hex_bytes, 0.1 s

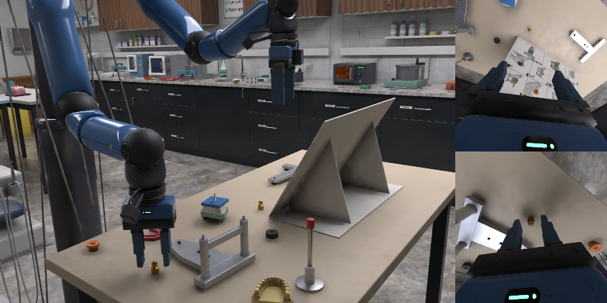R -159 407 744, 0 100 0, -100 0 -2, 40. L 134 137 1045, 0 100 0, 37 0 93, 94. Base. Camera 439, -1 25 97, 100 4 0

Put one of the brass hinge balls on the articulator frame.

802802836800800800930800800800800800800000800800800
